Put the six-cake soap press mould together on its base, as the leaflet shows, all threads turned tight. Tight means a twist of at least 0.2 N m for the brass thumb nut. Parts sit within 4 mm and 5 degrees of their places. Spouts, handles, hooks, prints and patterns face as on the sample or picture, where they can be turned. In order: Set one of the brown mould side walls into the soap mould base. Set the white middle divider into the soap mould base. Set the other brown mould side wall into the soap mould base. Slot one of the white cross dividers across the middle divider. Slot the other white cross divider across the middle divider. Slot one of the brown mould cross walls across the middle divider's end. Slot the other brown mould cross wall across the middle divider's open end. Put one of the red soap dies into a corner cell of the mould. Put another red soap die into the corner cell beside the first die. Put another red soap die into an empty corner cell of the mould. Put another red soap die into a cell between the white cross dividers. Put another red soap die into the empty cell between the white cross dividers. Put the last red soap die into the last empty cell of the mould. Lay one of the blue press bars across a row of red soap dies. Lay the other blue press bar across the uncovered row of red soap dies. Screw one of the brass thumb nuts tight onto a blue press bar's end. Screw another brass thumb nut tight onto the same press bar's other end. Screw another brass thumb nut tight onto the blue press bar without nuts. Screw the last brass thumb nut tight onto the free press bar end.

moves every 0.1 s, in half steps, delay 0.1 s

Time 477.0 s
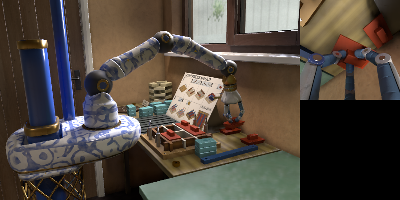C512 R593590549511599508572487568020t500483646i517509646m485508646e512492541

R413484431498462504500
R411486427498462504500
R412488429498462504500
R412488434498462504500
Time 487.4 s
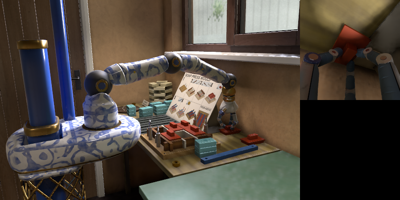C512 R601608580509598519464485592026t500475647i519511646m487509648e523520542

Rm506495499
Rm507494498
Rt500502499m507494498
Rt500503499i498498499m506495497
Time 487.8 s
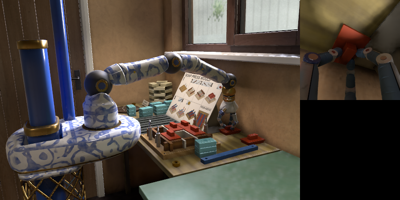C512 R601607580509598519464485592024t500474647i519511646m490508649e523520542

Rt500509497i492495496m511492493
Rt500514495i486491493m516488488
Rt500516494i486492493m517487487
hold
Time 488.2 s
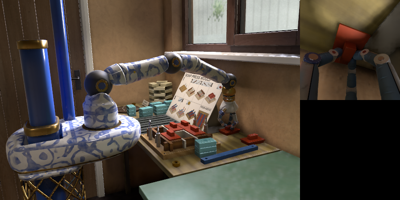C512 R601608580509598519464485592014t500475647i510506643m496508645e523520542

Rt500515494i494496497m511486491
hold
Ri494495497
R500498500
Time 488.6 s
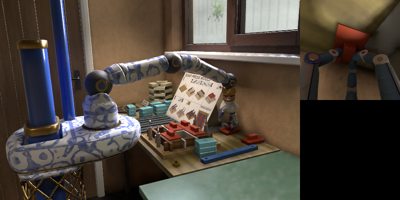C512 R601607580509598519464485592014t500475647i510506643m497508645e523520542

R499490498500502500500m509485491
R499480494
R494474485500508500500
R488474477499514503500
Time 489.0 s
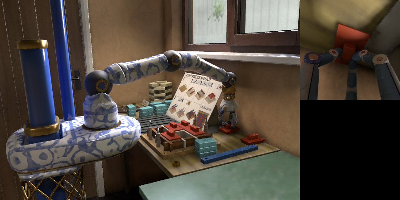C512 R601604578509598519467485593014t500475647i510506643m497508645e522516542

R482468466496524505500
R478464459496530505500i495495497m508484492
R474460453496534505500
R471458452497536506500
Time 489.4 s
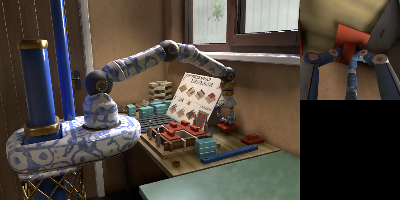C512 R596597570510598515486486598014t500475647i510506643m497507646e518503541

R471456452495536508500
R470456453494536506500e468448505
R468456454495538503500
R464456459495538503500t500516493m507483492
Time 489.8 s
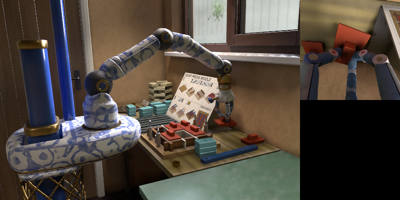C512 R590588560510599510514489598014t500475647i510506643m497507646e512491541

R462456460495536503500
R461456462495536503500
R460458463495538503500
R457462467495538503500
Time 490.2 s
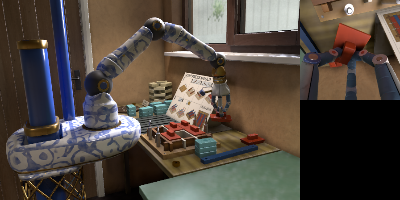C512 R582580552511599504540492591014t500475647i510506643m496507646e503481541

R453470472495536503500i497495498
R450478474496536500500
R447488478496538500500
R444498480496538500500
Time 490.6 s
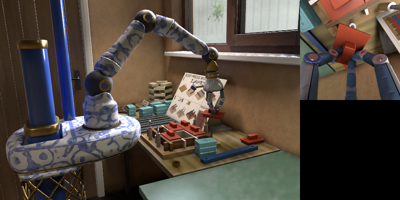C512 R571575546511599499563494577014t500474647i510505643m496507646e494473541

R440510485496536500500
R436516487495536499500m506483492e457484521
R435520488495538499500e458486523
R433520489496538498500e458488520
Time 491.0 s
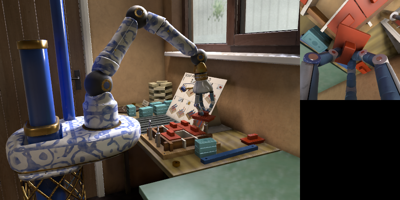C512 R558578543511599493581495558014t500474647i510505643m496506646e485469545

R435522488496536498500
R436522489495536496500
R438522490495534496500
R445522489496532498500
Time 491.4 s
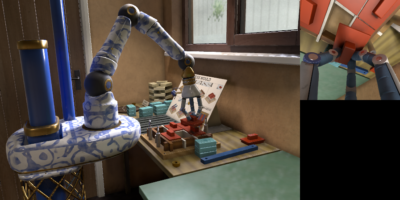C512 R544583541511599488593493535014t500474647i510505643m496506646e477467548

R456522489496526498500
R467522492499520498500i498495498m506484493
R479520496499512498500
R489516497500506500500
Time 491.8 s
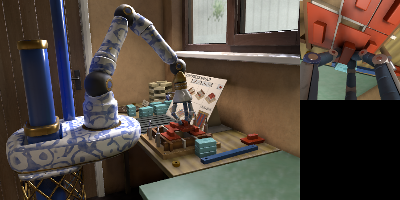C512 R537588539511598485598492520014t500474647i510505643m496506646e474467551

R496510498
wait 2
Rt500518492i499495498
R501500502
R501506502
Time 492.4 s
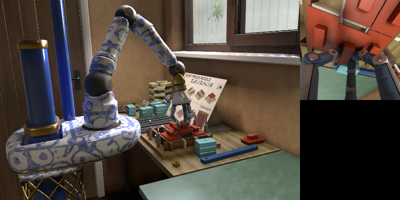C512 R537589539511598485598492520014t500474647i510505643m496506646e475468551

R501514502499498503500
R503518501500496504500
R503520501
R500518500
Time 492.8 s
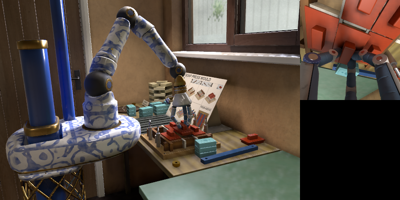C512 R537592539509598485598494521014t500474647i510505643m496506646e478470552

R498516501
R500514500
R500512500
R500508500
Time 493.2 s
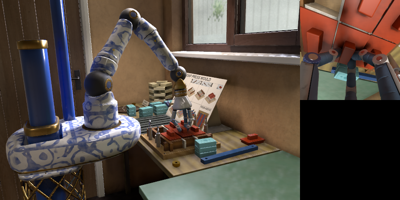C512 R537596539509598485598494521014t500474647i510505643m496506646e480471553

hold
hold
Rt500514494i499496499m507492495
Rt500505499i500499500m501496499
R500498500t500499500i501500500m499500500
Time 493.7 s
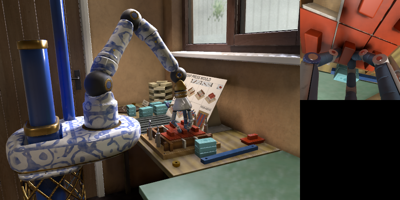C512 R537596539509598485598494521014t500474647i511505643m497507646e480472553

Rt500498500i501500500m498500500
Rt500498500i502501500m498500500
Rt500498500i503501500m497500500
Rt500495499i506503501m492502500
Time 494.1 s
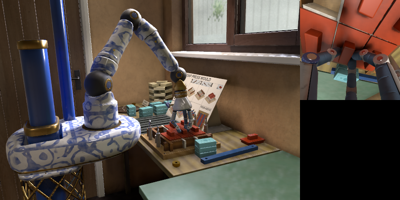C512 R537596539509598485598494521019t500471647i512506643m495508646e480471553

Rt500494499i510506502m482506500
Rt500497500i510506503m479508500
Rt500501500i507505502m486505500
Rt500503500i504503501m494502500
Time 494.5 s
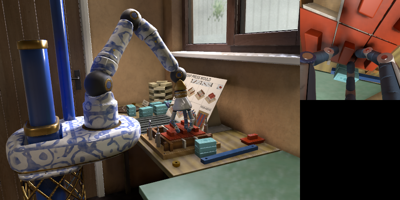C512 R537596539509598485598494521040t500466647i522512645m478514646e480471553

Rt500504500i502502501
R500498500
R500496500t500502500
hold
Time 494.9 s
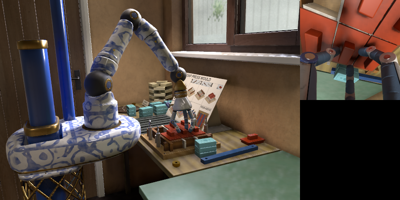C512 R537596539509598485598494521042t500470647i524514647m475515646e480471553

hold
hold
R499486498
R501472497t500503500i497498500m501499501
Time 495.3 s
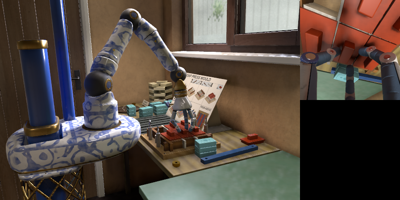C512 R537595539509598485598494521042t500471647i525514647m475515646e479471553

R509464495t500505500m503498501
R525464492503498501500t500504500m504498500
R550466487504496500500t500503499i496498499m504498499
R577468480508494498500t500501500i499500500m502499500
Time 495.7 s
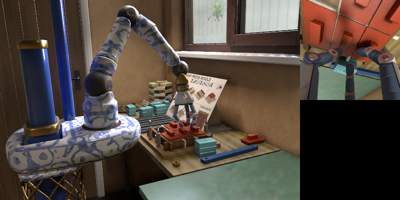C512 R542587537509599487597494523034t500475647i521512647m478513646e479468549

R598478481511492498500e555516479
R607488485511492498500
R613504494511492496500i501500500
R610518502511492496500
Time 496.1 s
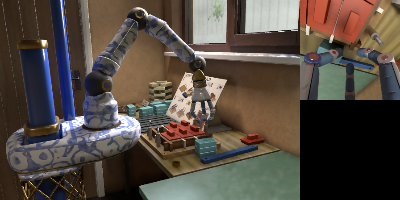C512 R564585535511599495596491527033t500476647i521512647m479512647e492474545

R611530507511492496500
R609536512511492496500
R608540513511492496500
R606542514509494495500
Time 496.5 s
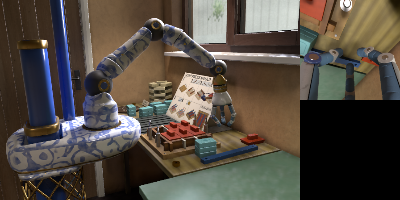C512 R587591537513599503594487532033t500476647i521512647m479512647e509488541

R601538514507496496500
R595532516504498495500
R580526513
R564522511
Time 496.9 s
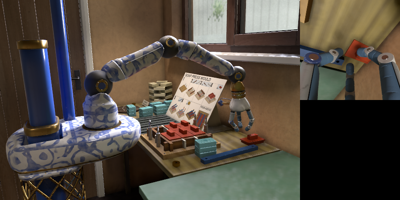C512 R607598539514599505593485533033t500476647i521512647m479512647e522507536

R545514509
R526508505
R511504503502500499500
hold
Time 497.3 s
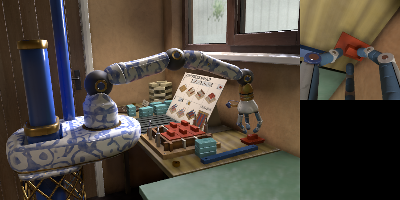C512 R613600540514599506593485533033t500476647i521512647m479512647e526516533

hold
hold
hold
hold
R505510501
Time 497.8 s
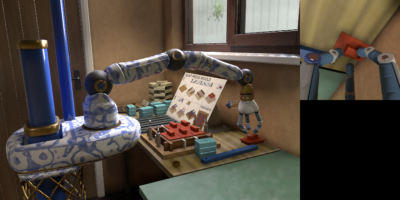C512 R613600540515599506593484533033t500476647i521512647m479512647e526516533

R509520504
R509528504
R504530502
R500526500
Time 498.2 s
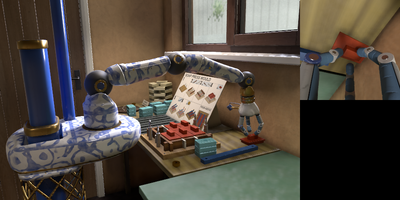C512 R615604541514599506593484533033t500476647i521512647m479512647e527522532

R500520500
R500512500
hold
hold
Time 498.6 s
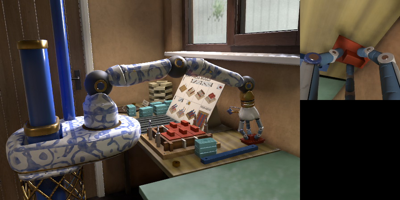C512 R615608541515599506593484533033t500476647i521512647m479512647e528524532

Rt500505500i496498500m505497500
hold
Rt500505500i496498500m505497500
Rt500505500i496498500m505497500
Rt500501500i496498500m501499500
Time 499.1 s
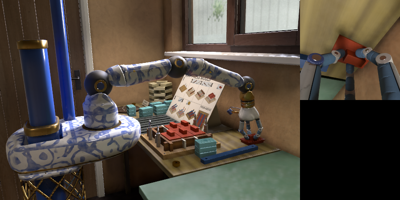C512 R615608541515599506593484533024t500481647i518510647m483510647e528524532

Rt500503498i496498498m505497497
Rt500508496i490494495m511494494
Rt500510496i489493494m514493493
Rt500509496m513493494
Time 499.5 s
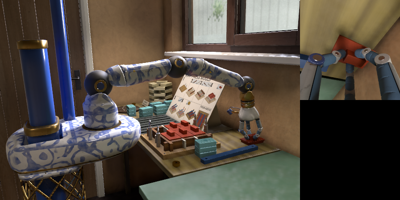C512 R615608541515599506593484533021t500482646i517509646m484509647e528524532

Ri489494494
hold
hold
R497486499
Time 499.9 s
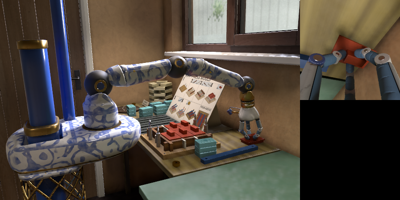C512 R615608541515599506593484533020t500483646i517509646m484509647e528524532

R492474498500498500500
R480464498500490500500
R467458499498482501500e477434520
R449446500497472502500t500509496i487494494m513493493
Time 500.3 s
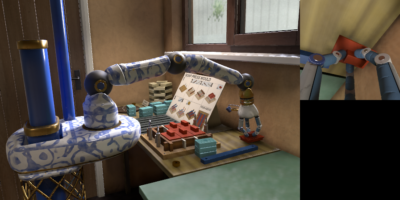C512 R612603540514599507591484538020t500483646i517509646m484509647e525514534

R433438498498466504500t500511495i485493493m515492492
R425436498498462504500t500512494i484492491m517491490
R422438497498462504500
R419440501498462504500
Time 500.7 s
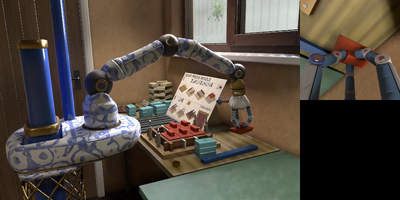C512 R598591540512599508580486559019t500483646i516509646m485509646e515493536

R417444501498460504500t500511495
R413448503498460504500
R411454504498462504500
R411464506499462505500
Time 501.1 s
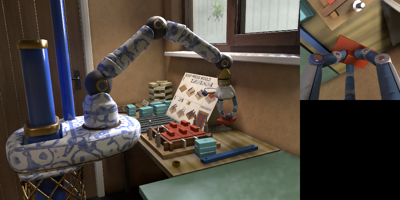C512 R580580541508599510560487579019t500483646i516509646m485509646e503476534

R408476510499460505500e444450491
R408488513499460503500e447458492
R407498516499460503500
R405508517500460504500
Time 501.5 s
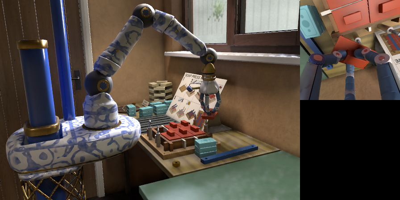C512 R561576543504599511536489593019t500483646i516509646m485509646e491467531

R406514518502462503500
R406520518502462503500
R405522519502462503500
R406522521502460503500
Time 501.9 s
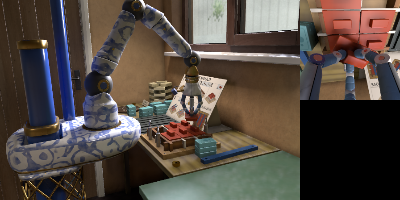C512 R541580547499599512509488599019t500483646i516509646m485509646e483461528

R406520521504462502500
R411522518504464502500
R419522516504466502500
R434520514503472501500
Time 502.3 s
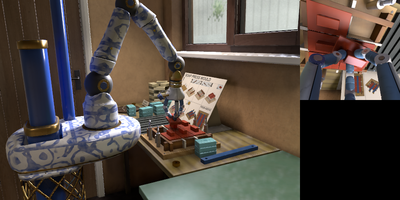C512 R521585551495599513482486597019t500483646i516509646m485509646e478458526

R451518511503478501500
R471516506503486501500
R487512501501492502500
R495508499
